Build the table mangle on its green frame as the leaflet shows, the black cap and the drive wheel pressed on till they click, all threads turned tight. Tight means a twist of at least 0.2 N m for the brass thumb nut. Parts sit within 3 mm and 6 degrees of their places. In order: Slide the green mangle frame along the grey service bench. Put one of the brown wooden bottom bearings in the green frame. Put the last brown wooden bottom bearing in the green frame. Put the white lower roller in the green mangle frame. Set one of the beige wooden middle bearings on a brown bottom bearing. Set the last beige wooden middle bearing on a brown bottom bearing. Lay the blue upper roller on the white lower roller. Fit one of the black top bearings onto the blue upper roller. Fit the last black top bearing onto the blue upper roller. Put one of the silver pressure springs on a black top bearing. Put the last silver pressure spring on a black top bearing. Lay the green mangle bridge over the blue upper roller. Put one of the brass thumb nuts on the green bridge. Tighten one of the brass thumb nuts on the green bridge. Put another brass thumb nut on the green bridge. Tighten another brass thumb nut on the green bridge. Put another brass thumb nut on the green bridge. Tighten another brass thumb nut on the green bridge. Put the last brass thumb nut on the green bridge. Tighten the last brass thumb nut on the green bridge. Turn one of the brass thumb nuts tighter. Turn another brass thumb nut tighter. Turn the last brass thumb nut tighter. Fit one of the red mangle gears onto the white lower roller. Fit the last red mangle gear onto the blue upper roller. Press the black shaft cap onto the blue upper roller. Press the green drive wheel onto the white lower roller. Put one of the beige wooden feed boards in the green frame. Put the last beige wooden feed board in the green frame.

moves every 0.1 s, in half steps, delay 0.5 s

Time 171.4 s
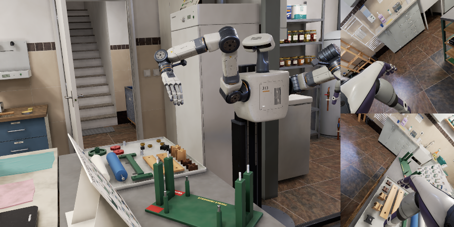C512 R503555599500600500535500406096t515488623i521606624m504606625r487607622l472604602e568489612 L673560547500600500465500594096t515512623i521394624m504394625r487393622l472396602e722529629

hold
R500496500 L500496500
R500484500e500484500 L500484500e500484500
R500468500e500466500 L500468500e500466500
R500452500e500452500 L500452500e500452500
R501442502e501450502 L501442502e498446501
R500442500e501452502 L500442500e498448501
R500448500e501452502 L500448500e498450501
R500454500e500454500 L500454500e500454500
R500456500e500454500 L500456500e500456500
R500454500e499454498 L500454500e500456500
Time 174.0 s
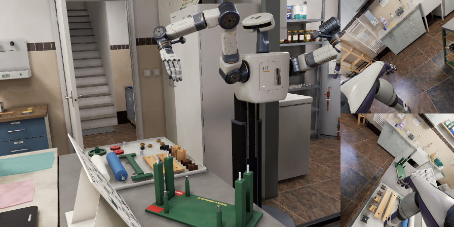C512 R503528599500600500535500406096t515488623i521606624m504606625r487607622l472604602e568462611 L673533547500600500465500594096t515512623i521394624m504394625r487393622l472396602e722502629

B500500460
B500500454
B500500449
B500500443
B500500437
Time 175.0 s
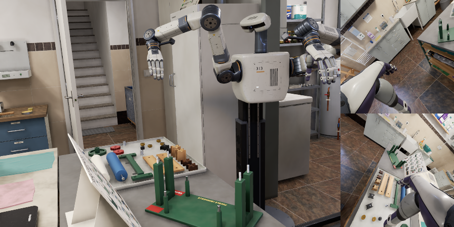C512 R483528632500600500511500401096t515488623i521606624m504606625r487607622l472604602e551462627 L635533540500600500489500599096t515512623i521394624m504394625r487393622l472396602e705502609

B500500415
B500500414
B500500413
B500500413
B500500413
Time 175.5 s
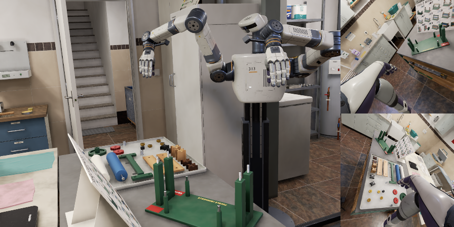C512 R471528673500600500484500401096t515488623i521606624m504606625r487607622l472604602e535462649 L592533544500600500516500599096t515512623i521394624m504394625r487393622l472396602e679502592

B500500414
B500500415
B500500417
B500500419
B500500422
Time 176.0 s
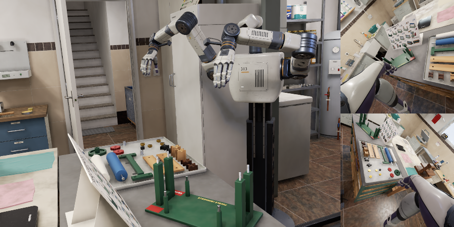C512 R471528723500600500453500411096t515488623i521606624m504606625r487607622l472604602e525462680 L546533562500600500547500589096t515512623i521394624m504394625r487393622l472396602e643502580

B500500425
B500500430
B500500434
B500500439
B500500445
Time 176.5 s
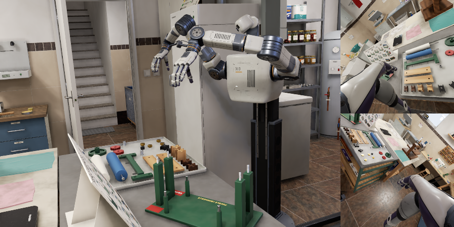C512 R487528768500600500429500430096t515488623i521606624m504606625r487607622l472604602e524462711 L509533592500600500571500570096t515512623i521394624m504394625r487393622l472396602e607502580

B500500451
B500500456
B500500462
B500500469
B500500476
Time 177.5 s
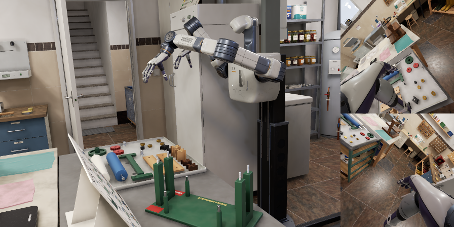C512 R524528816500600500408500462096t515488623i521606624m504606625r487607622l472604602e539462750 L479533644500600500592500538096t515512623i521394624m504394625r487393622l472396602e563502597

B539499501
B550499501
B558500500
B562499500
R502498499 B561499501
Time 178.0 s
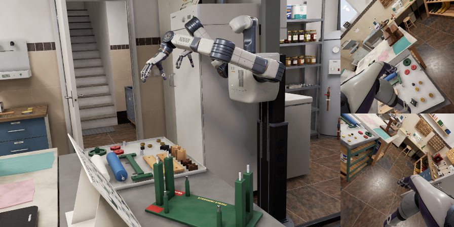C512 R526528817499600500407499464096t515488623i521606624m504606625r487607622l472604602e539462753 L476532647500600500593501536096t515512623i521394624m504394625r487393622l472396602e558502599

B555499501
B547499501
B536500500
B522500500
hold
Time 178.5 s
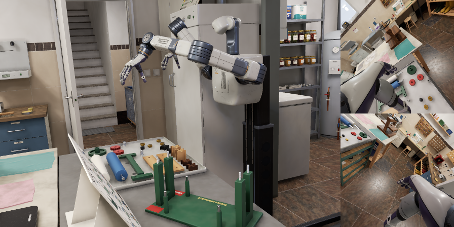C512 R497528807500600500407500464096t515488623i521606624m504606625r487607622l472604602e514462743 L448533636500600500593500536096t515512623i521394624m504394625r487393622l472396602e533502590

hold
hold
hold
hold
hold
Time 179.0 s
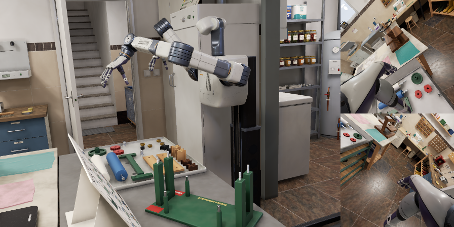C512 R478528799501600500407501464096t515488623i521606624m504606625r487607622l472604602e493462735 L429534629501600500593499536096t515512623i521394624m504394625r487393622l472396602e512502582

hold
hold
hold
hold
hold
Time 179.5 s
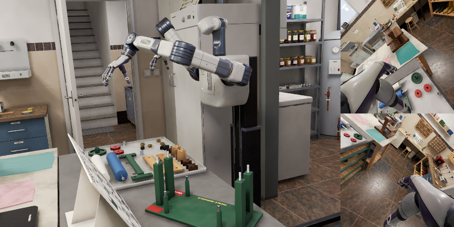C512 R480528800500600500407500464096t515488623i521606624m504606625r487607622l472604602e493462735 L430533630500600500593500536096t515512623i521394624m504394625r487393622l472396602e513502582

L529508474500496500500t500498501i500502501m500502500r500502500l500502501
L567514448499490498500t500489501i500512501m500512500r500512500l500509505
L601520419496480498500t500489501r500512500l500508504
L616524405495472496500t500487500i500512500m500512500r500512500l501507503
L619532397494460494500t500488500i500511500m500512500r500512500l501511503
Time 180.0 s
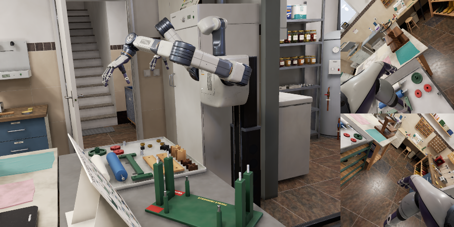C512 R480528800500600500407500464096t515488623i521606624m504606625r487607622l472604602e493462735 L430533630500600500593500536096t515512623i521394624m504394625r487393622l472396602e513502582

L615536395495450491500t500487500i500512500m500512500r500512500l500513502
L608540394493438488500t500486500i500512500m500512500r500512500l499512501e573474451
L604540392492432486500t500488500i500511500m500512500r500512500e575444471
L595538397493426483500t499500500i500501500m500501500r500506500e569432488
L587538402495424482500t500490499i500506499m500503499r500506500l500503499e555440499
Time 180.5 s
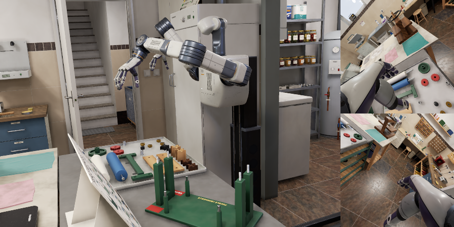C512 R480528800500600500407500464096t515488623i521606624m504606625r487607622l472604602e493462735 L449537614501600498587500549075t515498624i521409625m504407625r488407622l473407608e523502567

L573538407497424483500t500498500i500504500m500505500r500504500e542446508
L566536409497424483500t500496500m500505500l500503500e532464503
L560536412500424484500t500499500m500504500e521492493
L555536415502424483500t501485497i500507498m500502499e513516483
L552538417504426484500t501500500i500501500m500501500e512528477
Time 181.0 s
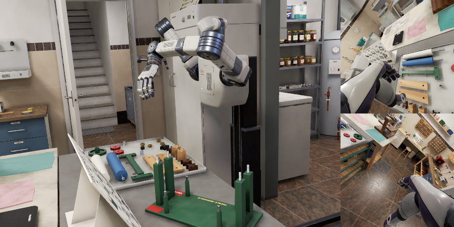C512 R480528800500600500407500464096t515488623i521606624m504606625r487607622l472604602e493462735 L474547589512599497550497586047t515484624i521423626m504422625r488424622l472422610e540495555

L548538419505426485500t500502500i500499500e514532476
L546536423506426487500e516532475
L544536424508426486500
L542536428509426488500
L542536428511426491500
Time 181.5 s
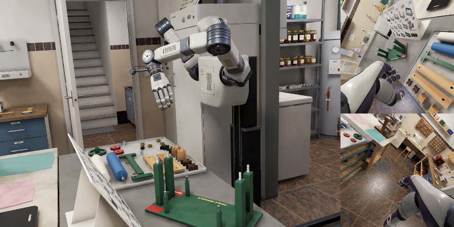C512 R479528800500600500407500464096t515488623i521606624m504606625r487607622l472604602e493462735 L490556569524597509490493599029t515473623i521431625m504427625r488427622l472425609e548490554

L540536429512426493500
L538536430515426494500e525534479
L537536432515426494500e524530482
L535536436514426496500e526534481
L535536436513426499500e534540478
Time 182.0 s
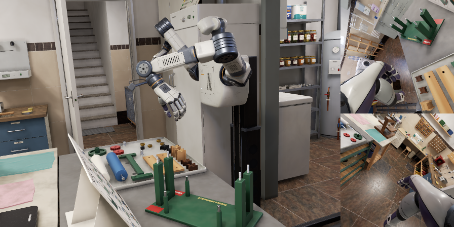C512 R479528800500600500407500464096t515488623i521606624m504606625r487607622l472604602e493462735 L499563553523593528438491578036t515478624i521428625m504427625r488427622l472425609e552498548

L534536439513428502500
L534536439514428504500
L533536442515426505500e547554478
L532536443514426508500
L530534444512426509500
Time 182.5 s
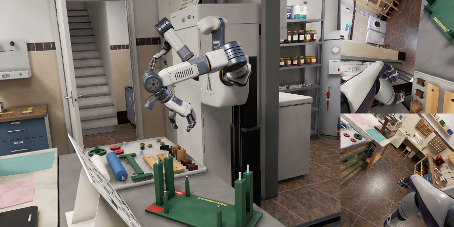C512 R479528800500600500407500464096t515488623i521606624m504606625r487607622l472604602e493462735 L508573536501587549403489520036t515478624i521428625m504427625r488427622l472425609e558507542

L528534445510426510500
L527534447509426511500e569544488
L527536450507426512500e579538494
L525534451506426515500
L523534452506426515500
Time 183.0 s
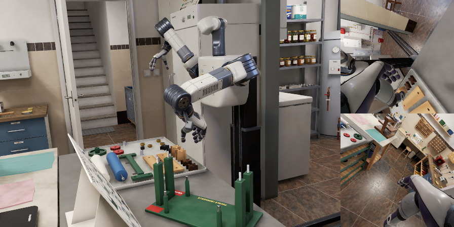C512 R479528800500600500407500464096t515488623i521606624m504606625r487607622l472604602e493462735 L514581522466580549410487459036t515478624i521428625m504427625r488427622l472425609e568519537

L521534453505426516500
L520536454502426515500
L516536456500428516500
L506538458499436514500
L491540461498444513500
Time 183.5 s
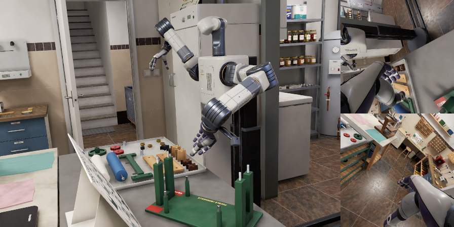C512 R479528800500600500407500464096t515488623i521606624m504606625r487607622l472604602e493462735 L519588509438574526446485417036t515478624i521428625m504427625r488427622l472425609e585527535

L473544469498464508500
L462542478
L468528488
hold
L498502501
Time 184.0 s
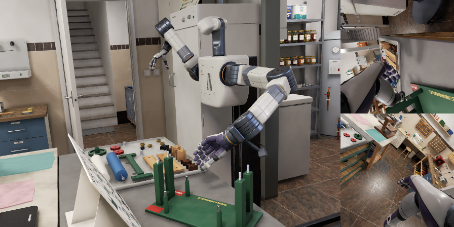C512 R480528800500600500407500464096t515488623i521606624m504606625r487607622l472604602e493462735 L522598495425564482509484402036t515478624i521428625m504427625r488427622l472425609e604533538

hold
hold
hold
hold
L497500499
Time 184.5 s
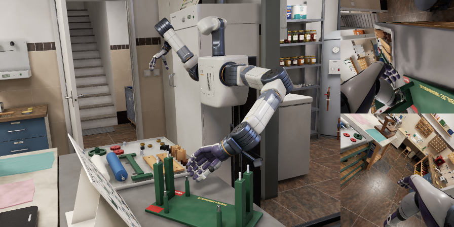C512 R479528800500600500407500464096t515488623i521606624m504606625r487607622l472604602e493462735 L517604491426562474521484404036t515478624i521428625m504427625r488427622l472425609e600533537

hold
hold
hold
hold
L482514497
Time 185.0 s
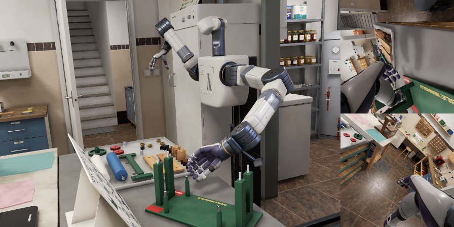C512 R479528800500600500407500464096t515488623i521606624m504606625r487607622l472604602e493462735 L517604491426562474521483404036t515478624i521428625m504427625r488427622l472425609e600533537

L465528490
L456536488
L460534486500498500500
L465530488
L468526488
L480516493
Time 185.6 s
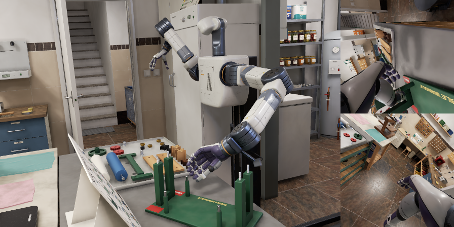C512 R480528800500600500407500464096t515488623i521606624m504606625r487607622l472604602e493462735 L516605491426562474521483404036t515478624i521428625m504427625r488427622l472425609e599534536

hold
hold
hold
Lt500496500i500504500m500505500r500505500l500504500
hold
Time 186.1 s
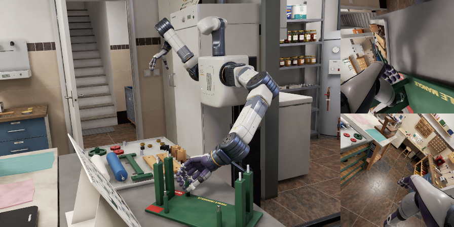C512 R479528800500600500407500464096t515488623i521606624m504606625r487607622l472604602e493462735 L506612488426562473521484404036t515478624i521428625m504427625r488427622l472425609e585538535

Li500504500m500505500r500505500l500505500
Lt500497500i500504500m500505500r500505500l500505500
Li500504500m500505500r500505500l500505500
Lt500497500i500504500m500505500r500505500l500506500
Li500505500m500505500r500505500l500506500
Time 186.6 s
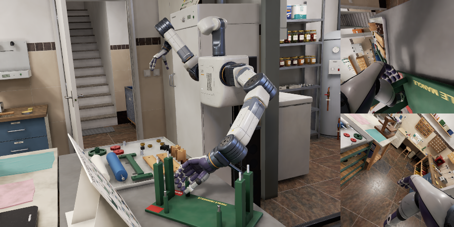C512 R480528800500600500407500464096t515488623i521606624m504606625r487607622l472604602e493462735 L505613488426562473521483404035t515478624i521428625m504428625r488428622l472426610e583538535

Lt500497500i500504500m500505500r500505500l500506500
Lt500497500i500505500m500505500r500505500l501506500
Lt500497500i500505500m500505500r500505500l501506500
Lt500496500i500505500m500505500r500505500l500506500
Li500505500m500505500r500505500l500505500
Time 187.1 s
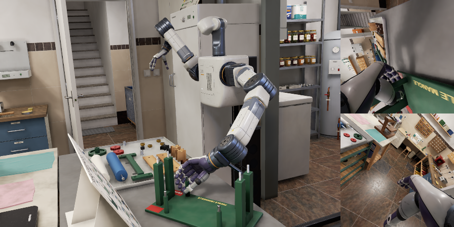C512 R479528800500600500407500464096t515488623i521606624m504606625r487607622l472604602e493462735 L505613488426562473521483404022t515473624i521435625m504437625r488437622l472434610e583538535

Lt499496500i500505500m500505500r500505500
Lt499496501i500501500m500504500
Lt500496501
Lt500495500
Lt500493500
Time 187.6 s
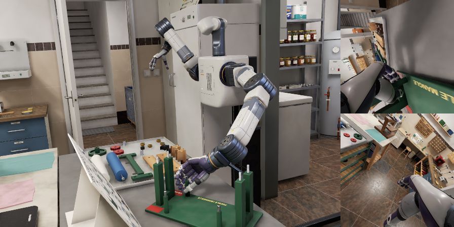C512 R479528800500600500407500464096t515488623i521606624m504606625r487607622l472604602e493462735 L505613488426562473521483404011t516469624i521442625m504444625r488444622l473444610e583538535

Lt501493498i500505499m500502499r500504500l500504500
Lt502483494i499511496m500505498
Lt502480491i499513495m500505497
Lt502479491i499514494m500505497
Lt502477489i499515493
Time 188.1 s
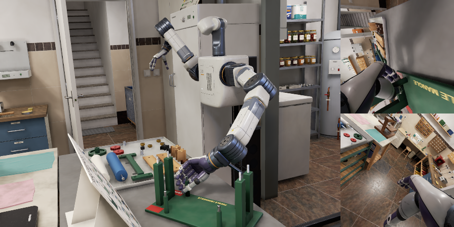C512 R479528800500600500407500464096t515488623i521606624m504606625r487607622l472604602e493462735 L505613488426562473521483404002t515463625i521444626m504450625r488449622l472447610e583538535

Lt503475487i499517492m501505497
L504500507t504470483i499520490m501506496
L511500519t504467481i500522489m501507496
L521500532t504467480m501507496
L530500545501504497500t505465478
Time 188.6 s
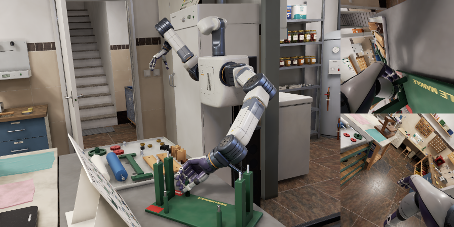C512 R479528800500600500407500464096t515488623i521606624m504606625r487607622l472604602e493462735 L505613487426562473521484404000t516458623i521446625m504453624r488453622l472451610e583539535

L540498553501506497500i500520490
L550498559501508497500m501503498
L558498561501510497500
L562498559501512497500
L562498552501514497500
L563498545501514497500
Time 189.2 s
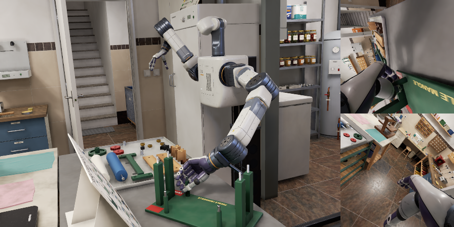C512 R478528799500600501407500464096t515488623i521606624m504606625r487607622l472604602e493462735 L505613488426561472522483404000t515460623i519449624m504457621r488453622l472451610e586537535

L563498538499514498500
L569498536499514498500
L576498537499514498500
L582498534501514497500
L580498528501512497500
